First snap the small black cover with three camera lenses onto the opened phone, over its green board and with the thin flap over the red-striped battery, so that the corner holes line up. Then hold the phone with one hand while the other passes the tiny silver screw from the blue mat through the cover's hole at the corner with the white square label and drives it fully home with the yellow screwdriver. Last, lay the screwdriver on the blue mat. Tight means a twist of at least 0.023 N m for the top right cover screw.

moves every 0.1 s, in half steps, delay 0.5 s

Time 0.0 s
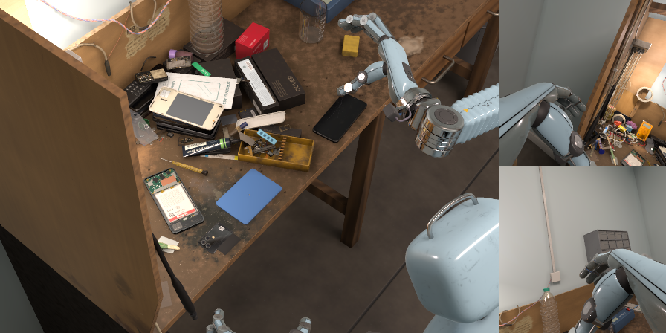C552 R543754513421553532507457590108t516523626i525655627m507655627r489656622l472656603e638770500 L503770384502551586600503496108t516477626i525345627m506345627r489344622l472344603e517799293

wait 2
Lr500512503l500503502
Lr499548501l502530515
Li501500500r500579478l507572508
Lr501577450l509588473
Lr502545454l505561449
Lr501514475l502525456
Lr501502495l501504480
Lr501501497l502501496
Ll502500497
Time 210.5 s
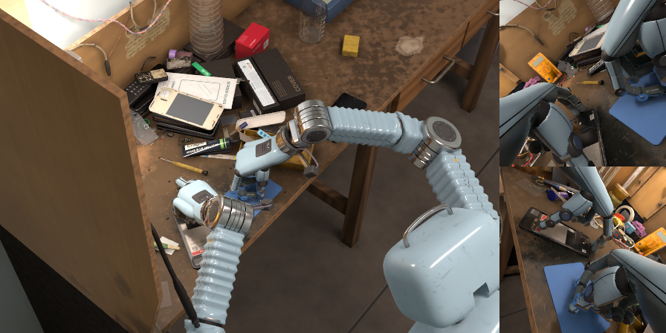C552 R501842499522598500403522501000t523577627i524592625m505562578r490558573l479558567e596816511 L473841481504600494555493417108t513480626i525345628m508345627r491437572l479439562e481821382

L499486502m505501498
L500474503m505501499
L499466502504500501500m501500500
L494464498512498502500t500501500m499500501e497486485
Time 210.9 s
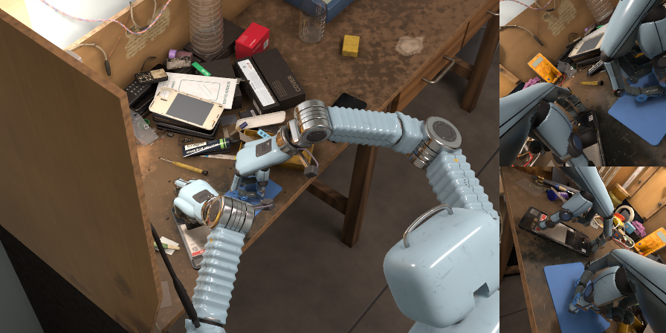C552 R501842499522598500402522501000t523577627i524592625m505562578r490558573l479558567e596816511 L473841481504600494555493417108t513480626i525345628m503344628r491437572l479439562e481821382

L489466494520496503500
L483474492529496505500m498500500
L481482492535494505500t500503499
L481484492536494503500t500503499
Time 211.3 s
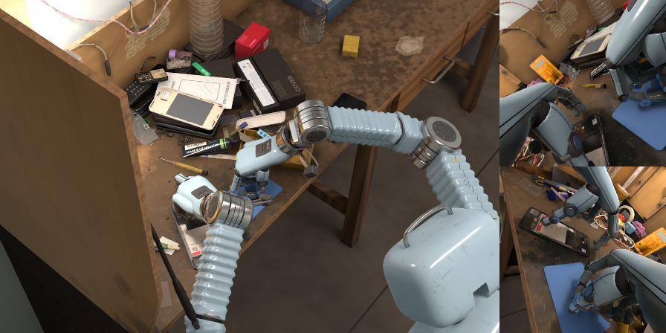C552 R501842499522598500402522501000t523577627i524592625m505562578r490558573l479558567e596816511 L472837482504600495555493417108t513480626i525345628m509345626r491437572l479439562e481819383

L483484492536494506500t500503499
L481484492536494506500t500502499
L481486492537494504500
L481486492537494504500
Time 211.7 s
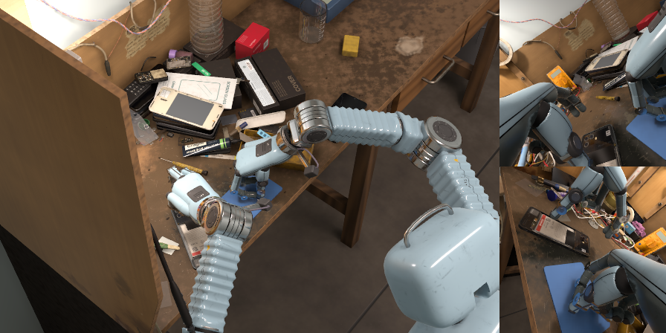C552 R501842499522598500402522501000t523577627i524592625m505562578r490558573l479558567e596816511 L469831481501599512557509419108t513475627i525345628m507345627r491437572l479439562e480819377

L482486493535494505500t500498500
L481488495535492505500
L481492495536492506500t500497500
L480502497537494504500t500497500
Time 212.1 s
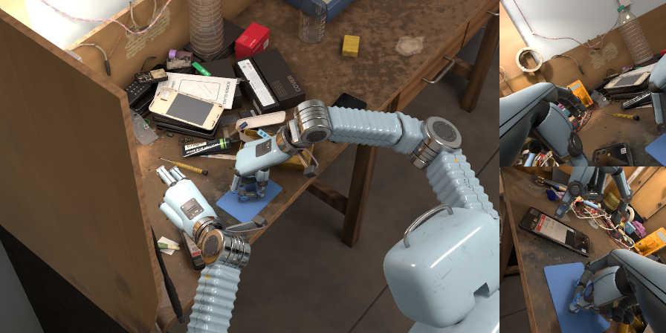C552 R501842499522598500402522501000t523577627i524592625m505562578r490558573l479558567e596816511 L465827481496592539560533427108t513479626i525345628m506345627r491437572l479439562e479827367

L483512496535494505500
L485522496527494504500t501497500
L490526497519496502500
L493524499
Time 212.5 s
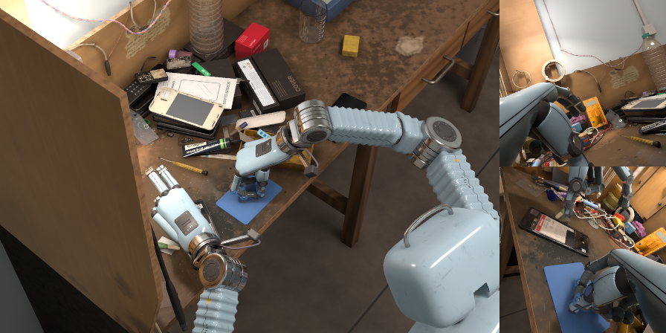C552 R501842499522598500402522501000t523577627i524592625m505562578r490558573l479558567e596816511 L460823481490578562562553442108t513476626i525345628m506345627r491437572l479439562e481837361

L497518500t500499500
L500512500
L500506500
L501502498
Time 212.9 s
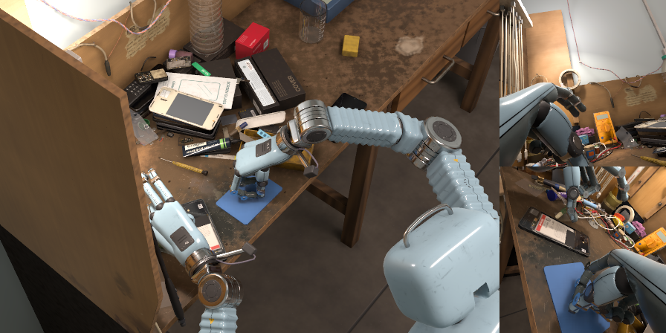C552 R501842499522598500402522501000t523577627i524592625m505562578r490558573l479558567e596816511 L456825480485562577562567458108t514473626i525345628m506345627r491437572l479439562e487854361

hold
hold
L500498500502500501500
hold
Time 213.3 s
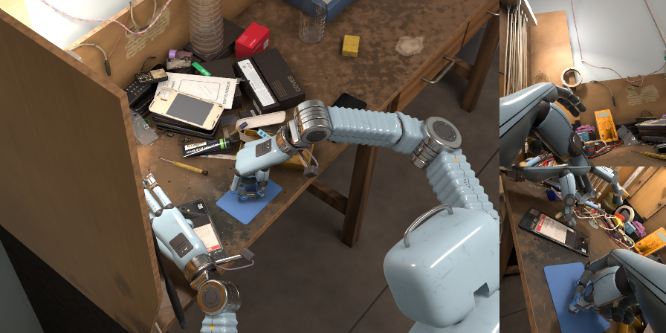C552 R501842499522598500402522501000t523577627i524592625m505562578r490558573l479558567e596816511 L455829480485560579562568460108t514471626i525345628m506345627r491437572l479439562e489859361

L500500500
hold
L500502500
L501504498
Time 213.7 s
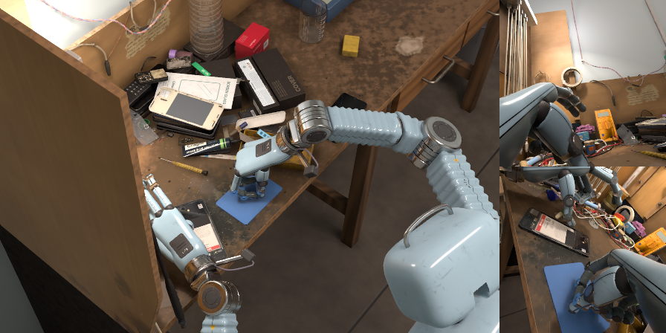C552 R501842499522598500403522501000t523577627i524592625m505562578r490558573l479558567e596816511 L456829480485560579562568460108t514471626i525345628m506345627r491437572l479439562e490860360

L503504500
L502502501
L500502500e497496497
hold
L501500498
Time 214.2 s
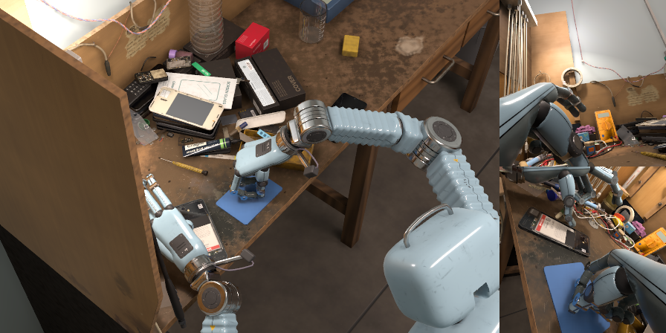C552 R501842499522598500403522501000t523577627i524592625m505562578r490558573l479558567e596816511 L455829480485559579562568461108t514471626i525345628m506345627r491437572l479439562e490860361

hold
hold
hold
L501500498
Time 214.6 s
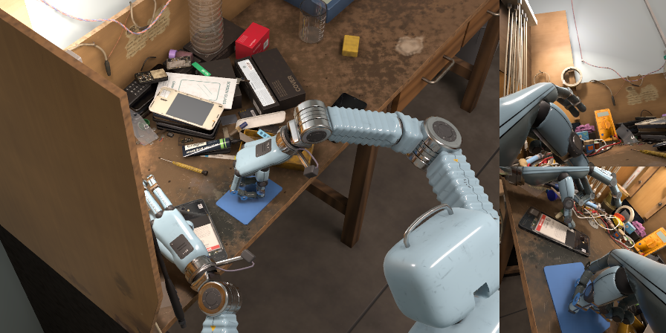C552 R501842499522598500403522501000t523577627i524592625m505562578r490558573l479558567e596816511 L455830480485559579562568461108t514471626i525345628m506345627r491437572l479439562e490860361

L503502500
L503502500
L503504500
hold
L503502500
L504502498
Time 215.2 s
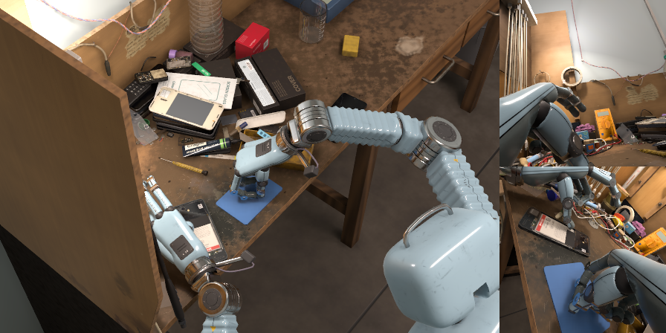C552 R501842499522598500402522501000t523577627i524592625m505562578r490558573l479558567e596816511 L456830480485559579562568461108t514471626i525345628m506345627r491437572l479439562e490860360

hold
L503502500
hold
Lt500502500
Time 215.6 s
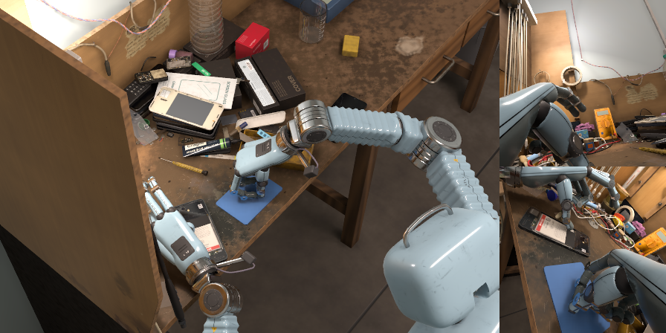C552 R501842499522598500403522501000t523577627i524592625m505562578r490558573l479558567e596816511 L456831480485559579562568461108t514471626i525345628m506345627r491437572l479439562e491861360

L500502500t500503500
hold
R500496500
R500492500
R498488499 Lt500501499
R496486499500498500500
R487488497500494500500
R478490495500490500500 Lt500501499
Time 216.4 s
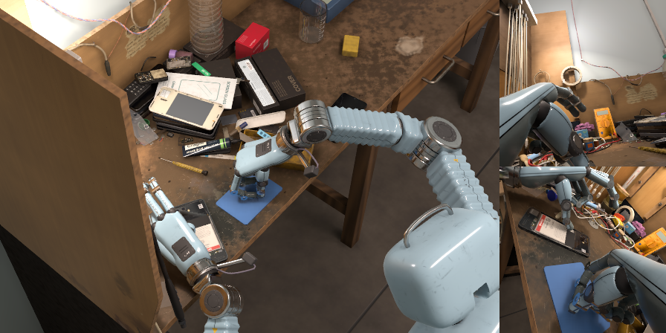C552 R501842499522598500402522501000t523577627i524592625m505562578r490558573l479558567e596816511 L456831480485559579562568461108t514470627i525345628m506345627r491437572l479439562e491862360

R470494496500488500500
R464496497500488500500 Lt499503500
R463498496500486500500 Lt499502500
R462498493500486500500
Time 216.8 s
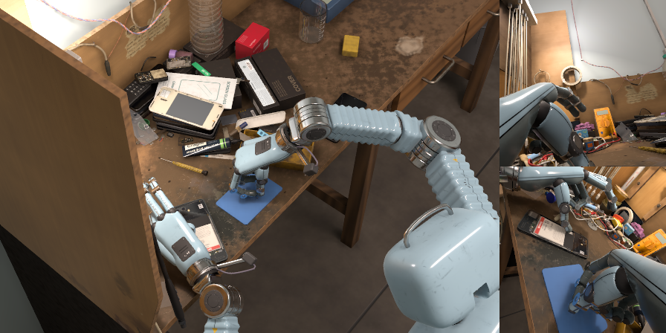C552 R500840499522597500403522501000t523577627i524592625m505562578r490558573l479558567e595815510 L456831480485559579562568461108t514470626i525345628m506345627r491437572l479439562e491862360

R464498494502486501500 Lt500503500
R463498496500486503500
R463496496500486503500 L502500501
R464498494500486500500 Lt499503500
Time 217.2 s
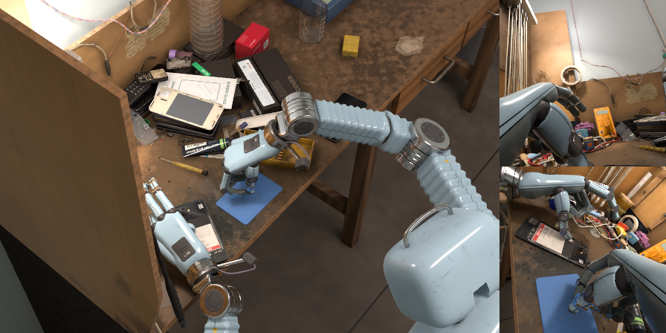C552 R494839499523597502403523492000t523577627i524592625m505562578r490558573l479558567e588815508 L456832480485560579562568461108t514470626i525345628m506345627r491437572l479439562e491862360

R464498494500488500500
R463498496502488501500
R467498497502488501500 Lt500501499
R474500497502490501500 L500504500
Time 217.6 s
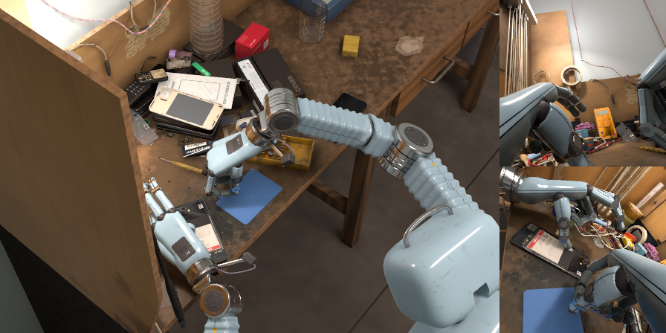C552 R485838498522597504404522481000t523577627i524592625m505562578r490558573l479558567e579814504 L456831480485559579562568461108t514470627i525345628m506345627r491437572l479439562e491862360

R480504497502494501500
R484504497502496501500
R484504497500496500500
R486504499500494500500
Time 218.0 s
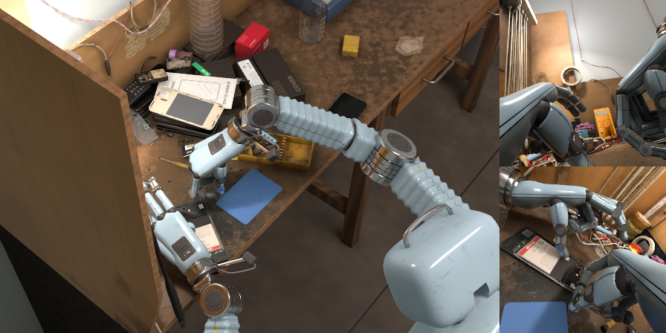C552 R477838497522597506407523471000t523577627i524592625m505562578r490558573l479558567e569812497 L456831480485559579562568461108t514470627i525345628m506345627r491437572l479439562e491861360

R488504498
R493502499
hold
R500500500
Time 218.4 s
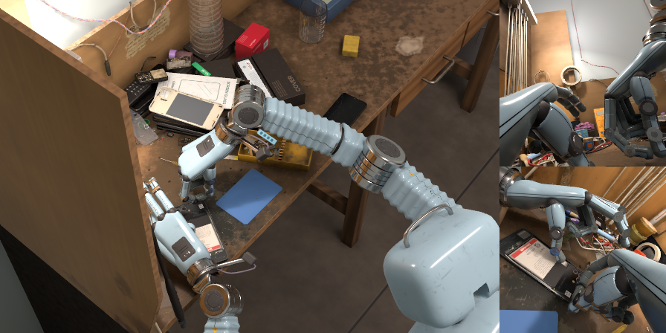C552 R472839496521597508409523466000t523577627i524592625m505562578r490558573l479558567e563810492 L456831480485559579562568461108t515470626i525345628m506345627r491437572l479439562e491862360

hold
hold
R500504500
R498506499
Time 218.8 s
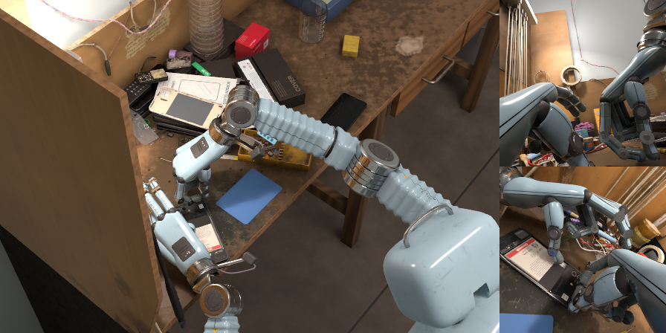C552 R470840496521597508410523463000t523577627i524592625m505562578r490558573l479558567e560809489 L456831480485560579562568460108t515470626i525345628m506345627r491437572l479439562e491861360

R498506499
R500506500
R500504500
R500502500
hold
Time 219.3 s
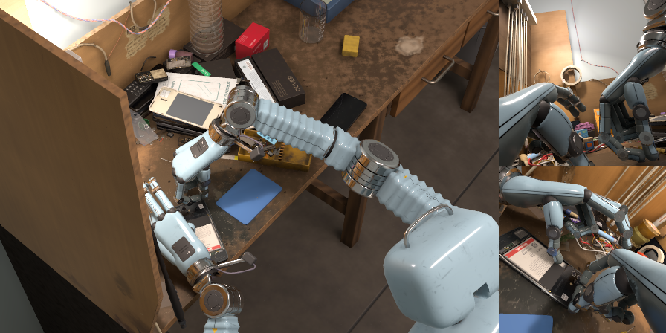C552 R469840496521597508410523464000t523577627i524592625m505562578r490558573l479558567e560809489 L456831480485560579562568460108t515470626i525345628m506345627r491437572l479439562e491861360

hold
R500500500
hold
hold
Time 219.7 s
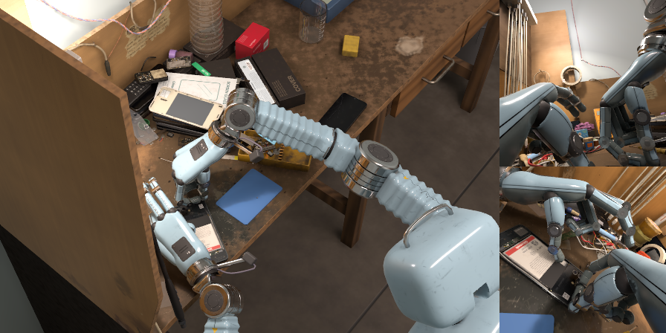C552 R469842496521597508410523464000t523577627i524592625m505562578r490558573l479558567e560810489 L456831480485560579562568460108t515470626i525345628m506345627r491437572l479439562e491861360

hold
hold
R501500498
R501502498
hold
Rt500501500
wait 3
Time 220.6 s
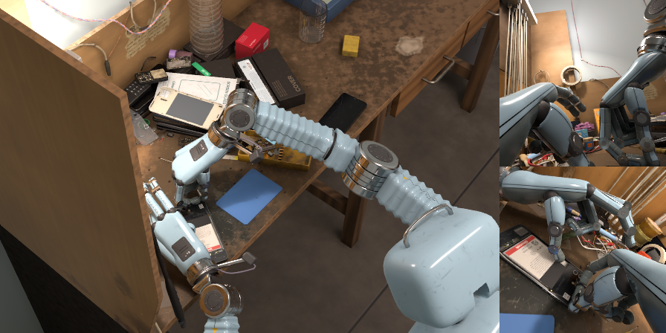C552 R469842496521597508410523464000t523577627i524592625m505562578r490558573l479558567e560810489 L456831480485559579562568461108t515470626i525345628m506345627r491437572l479439562e491862360

hold
R500502503
hold
R500502500
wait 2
R500498500500498500500t500503499
R502496501
R507490501499504502500
R516486503499508502500
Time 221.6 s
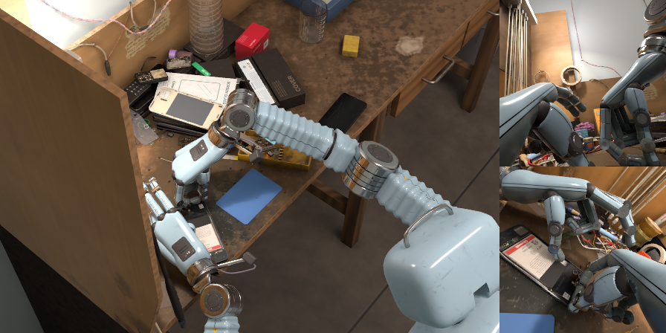C552 R469842496521597508410523464000t523577627i524591624m505562578r490558573l479558567e560810489 L456831480485559579562568461108t515470626i525345628m506345627r491437572l479439562e491862360

R533490506500514503500t500501500
R551496507500520503500e572518560
R562498509499524502500
R566500507499526502500
R568502508499528502500 L500500500
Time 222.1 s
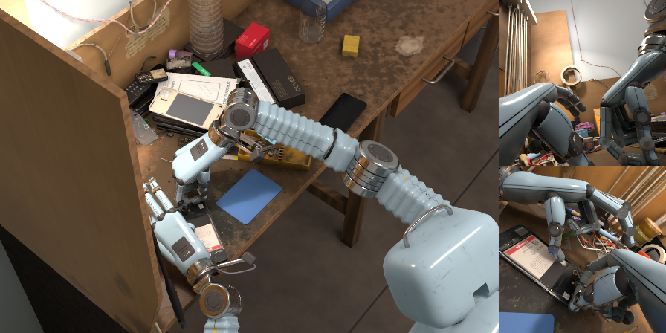C552 R470841496521597508409522464000t523578627i524592625m505562578r490558573l479558567e560810490 L456831480485559579562568461108t515470626i525345628m506345627r491437572l479439562e491862360

R568500508497528500500 L500498500
R562500509497524500500 L502494501
R553500507499520502500 L503490503500500500500
R540502504499512502500 L511490506500504500500
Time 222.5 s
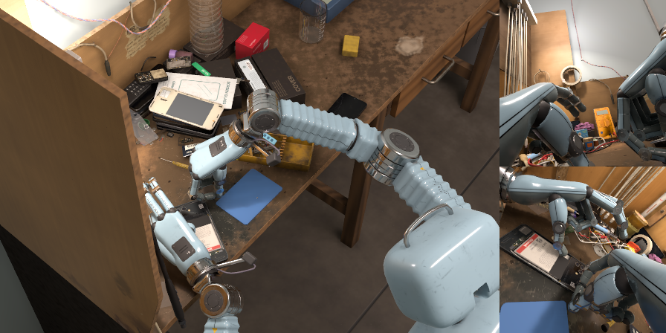C552 R479840497520598506405521477000t523578627i524592625m505562578r490558573l479558567e574814501 L456831480485559579562568460108t514470626i525345628m506345627r491437572l479439562e491861360

R526504503498506499500 L518492509500510500500
R516504503 L526498518500516500500
R509502502 L534498525500520500500
R504500501 L537498527500524500500
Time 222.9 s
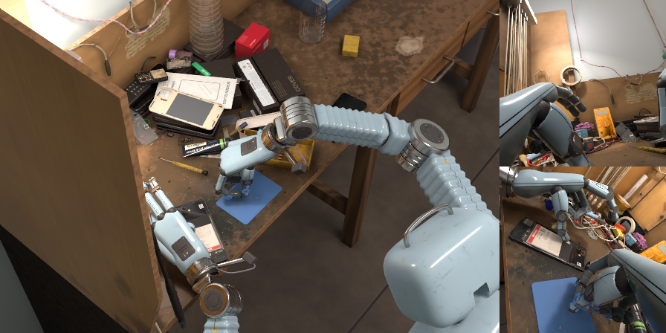C552 R494840499519598501402519497000t523578627i524592625m505562578r490558573l479558567e591816509 L456831480485560579562568460108t514471626i525345628m506345627r491437572l479439562e491861360

L537500527500524500500
L539500528500524500500
L537498530500524500500
L536498529500522500500
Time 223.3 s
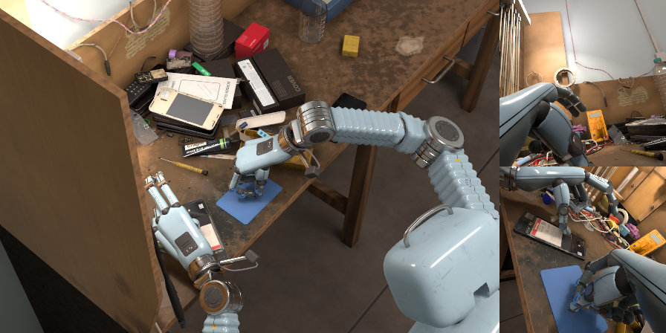C552 R500841499518598499402518503000t523578627i524592625m505562578r490558573l479558567e598816511 L460830483491560580559568456108t514471626i525345628m506345627r491437572l479439562e489859361

L536500526500522500500
L528500520500518500500
L517498511501510498500
L509498505
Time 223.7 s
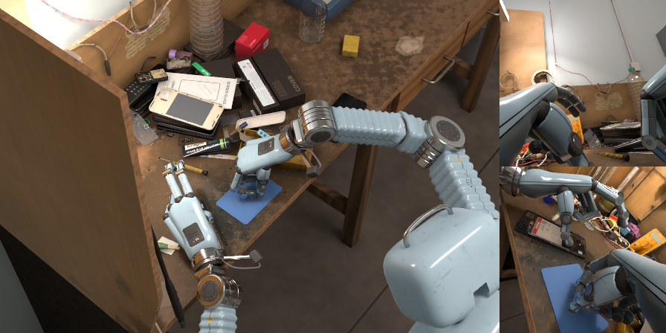C552 R501841499518598499402518503000t523578627i524592625m505562578r490558573l479558567e598816511 L470830490505560580550568446108t514471626i525345628m506345627r491437572l479439562e487855362

L502498501500502500500
L500498500
hold
hold
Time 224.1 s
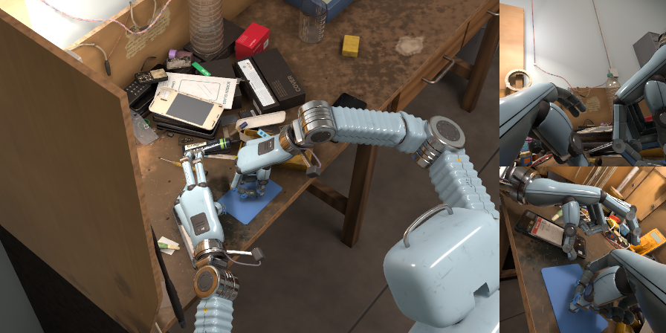C552 R501841499518598499402518503000t523578627i524592625m505562578r490558573l479558567e598816511 L477830495518560578541568439108t514471626i525345628m506345627r491437572l479439562e485850365

hold
Rt500494501
hold
hold
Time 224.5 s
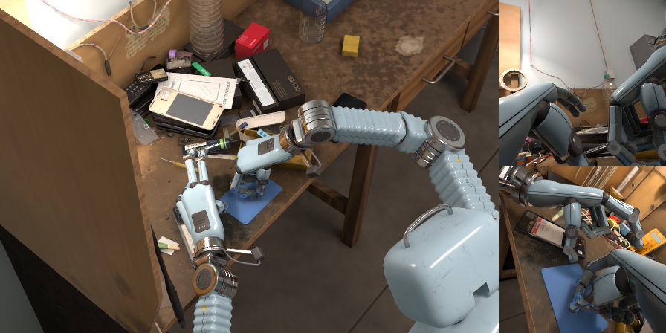C552 R501841499518598499402518503000t523578627i524592625m505562578r490558573l479558567e598816511 L478830496520559578540568438108t514471626i525345628m506345627r491437572l479439562e484849365

Rt500497501
Rt500498501
Rt499497501
Rt499495501
Rt499494501
hold
Rt500498500
hold
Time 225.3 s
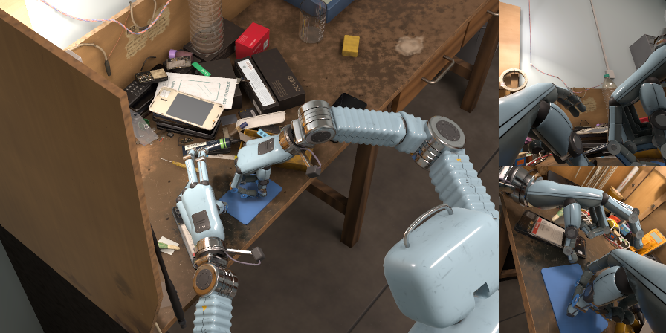C552 R501841499518598499402518503000t523572629i524591625m505562578r490558573l479558567e598816511 L478830496520560578540568438108t514471626i525345628m506345627r491437572l479439562e484849365

Rt500502500
Rt500505499
Rt500504499
Rt500499500
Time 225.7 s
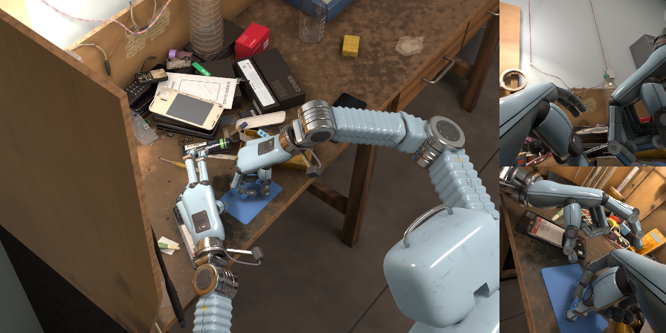C552 R501841499518598499402518503000t522566630i524591625m505562578r490558573l479558567e598816511 L478830496520560578540568438108t514471626i525345628m506345627r491437572l479439562e484849365

R501498498t500500499
Rt500502499
Rt500504499
Rt500504499
Rt500503499
hold
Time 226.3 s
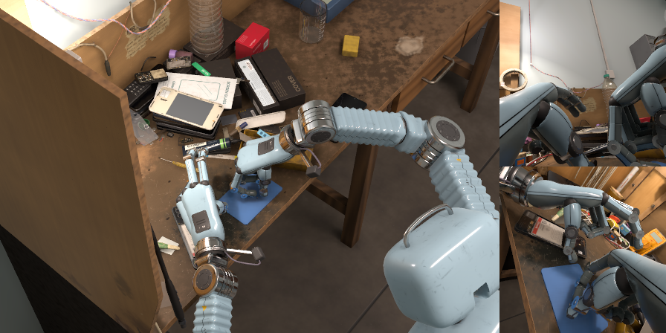C552 R501841499518598499402518503000t522570629i524591625m505562578r490558573l479558567e598816511 L478830496520560578540568438108t514471626i525345628m506345627r491437572l479439562e484849365

hold
hold
hold
hold
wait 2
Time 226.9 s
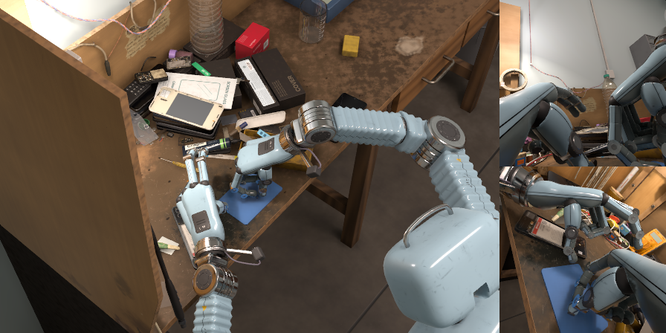C552 R501841499518598499402518503000t523574627i524591625m505562578r490558573l479558567e598816511 L478830496520560578540568438108t514471626i525345628m506345627r491437572l479439562e484849365

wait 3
R498500499501496498500t500501500
R497502497501492496500
R497504497499490494500
R500504497499492494500
R500502500500496497500
R500502500
hold
R501502498
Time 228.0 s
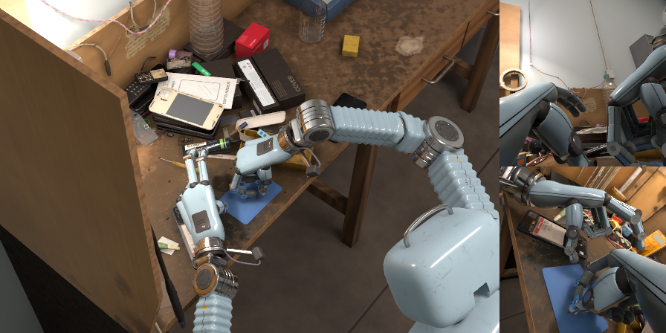C552 R500841499520598500402520500000t523575627i524591625m505562578r490558573l479558567e597816511 L478830496520560578540568438108t514471626i525345628m506345627r491437572l479439562e484849365

R501502498
hold
R500502500
hold
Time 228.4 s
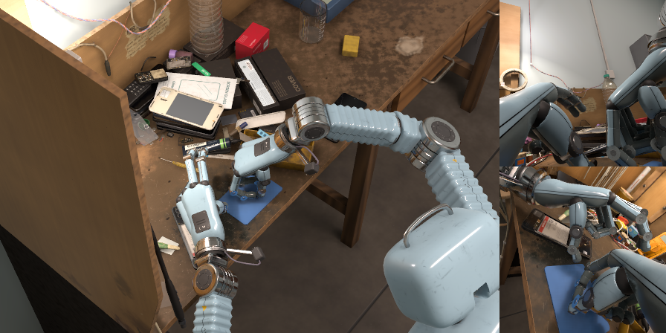C552 R500842499522597501403522496000t523575627i524591625m505562578r490558573l479558567e596816510 L478830496520560578540568438108t514471626i525345628m506345627r491437572l479439562e484849365

hold
R501500498
hold
hold
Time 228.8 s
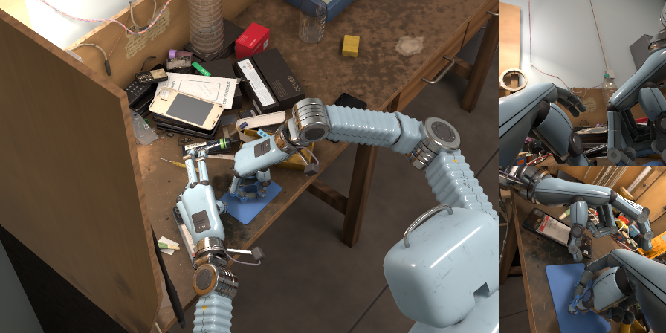C552 R500843499522597501403522496000t523575627i524591625m505562578r490558573l479558567e596816510 L478830496520560578540568438108t514471626i525345628m506345627r491437572l479439562e484849365

hold
hold
R503500500
hold
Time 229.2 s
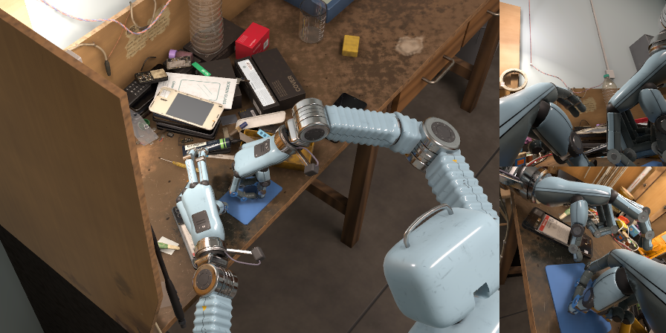C552 R500843499522597501403522496000t523575627i524591625m505562578r490558573l479558567e596817510 L478830496520560578540568438108t514471626i525345628m506345627r491437572l479439562e484849365

hold
hold
hold
Rt499501500
hold
hold
Rt500501500
hold
Rt500501500
hold
hold
Rt500501500
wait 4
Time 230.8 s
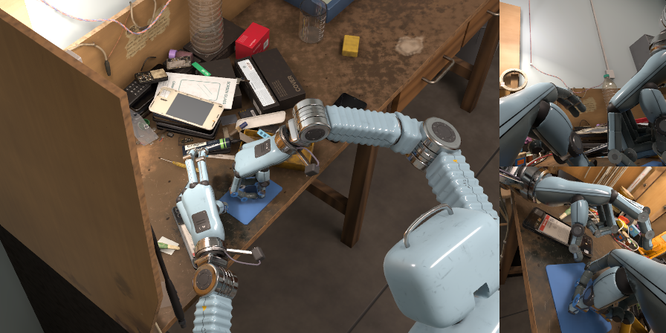C552 R501843499522597501403522496000t522576627i524591625m505562578r490558573l479558567e596817511 L478830496520560578540568438108t514471626i525345628m506345627r491437572l479439562e484849365

hold
hold
hold
hold
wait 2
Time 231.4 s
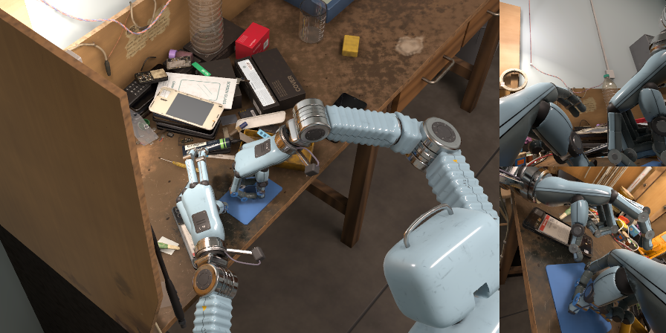C552 R501843499522597501403522496000t523576627i524591625m505562578r490558573l479558567e596817511 L478830496520560578540568438108t514471626i525345628m506345627r491437572l479439562e484849365

hold
R500500500500500497500
R500500500501500496500
hold
hold
R500500500
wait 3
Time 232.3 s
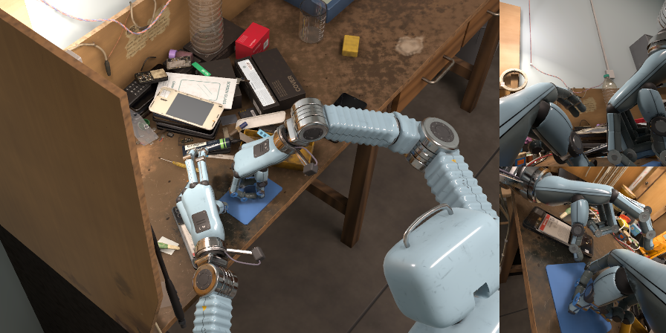C552 R501843499524597501403524496000t523576627i524591625m505562578r490558573l479558567e595816510 L478830496520560578540568438108t514471626i525345628m506345627r491437572l479439562e484849365

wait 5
R500498500
hold
R501496498
hold
hold
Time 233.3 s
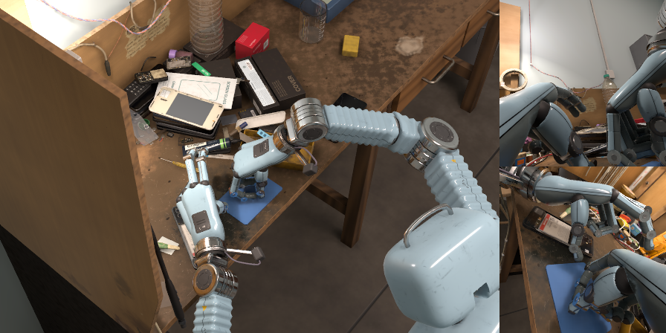C552 R500843499524597501403524497000t523576627i524591625m505562578r490558573l479558567e595816510 L478830496520560578540568438108t514471626i525345628m506345627r491437572l479439562e484849365

hold
hold
hold
hold
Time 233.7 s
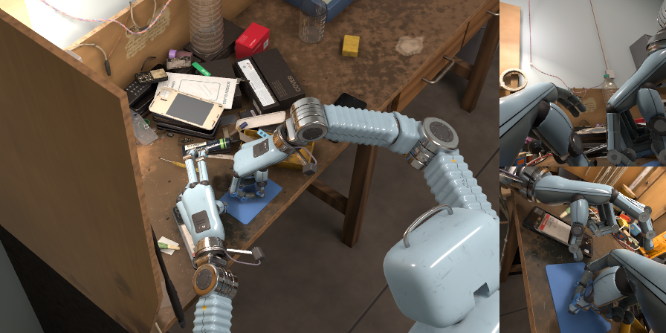C552 R500843499524597501403524497000t523576627i524591625m505562578r490558573l479558567e595816510 L478830496520560578540568438108t514471626i525345628m506345627r491437572l479439562e484849365

R500500500499500502500
R500500500500500503500
hold
R501500498
R501502498
hold
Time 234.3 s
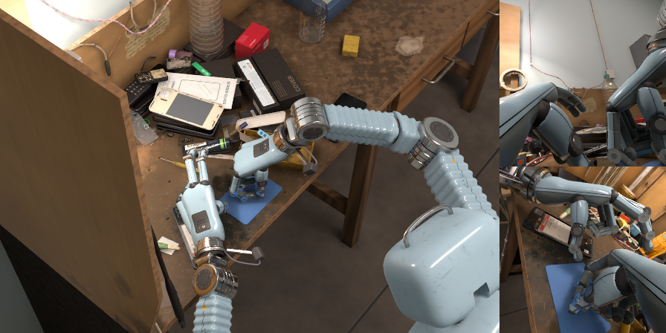C552 R501843499524597501403524497000t523576627i524591625m505562578r490558573l479558567e595816510 L478830496520560578540568438108t514471626i525345628m506345627r491437572l479439562e484849365

hold
hold
hold
hold
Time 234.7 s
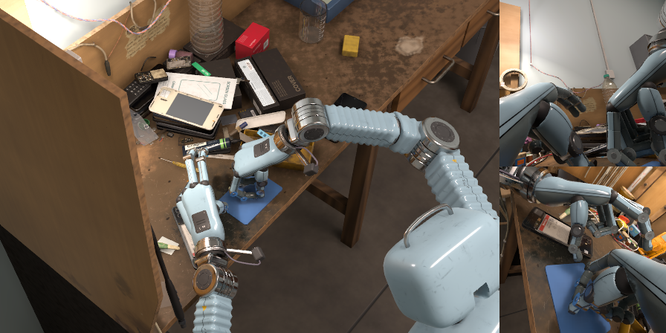C552 R500843499523597501403523497000t523576627i524591625m505562578r490558573l479558567e595816510 L478830496520560578540568438108t514471626i525345628m506345627r491437572l479439562e484849365

Rt500501500
hold
hold
Rt500503499
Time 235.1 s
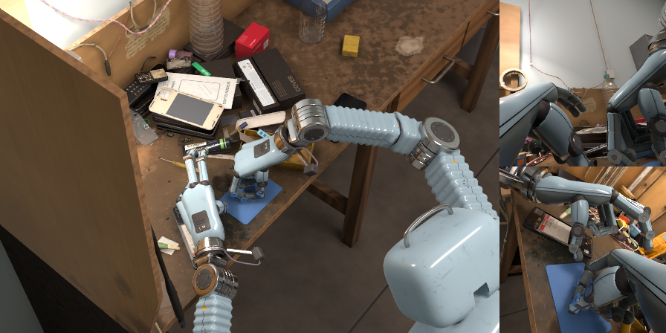C552 R500843499523597501403523497000t523576627i524591625m505562578r490558573l479558567e595816510 L478830496520560578540568438108t514471626i525345628m506345627r491437572l479439562e484849365

hold
hold
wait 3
R500498500
hold
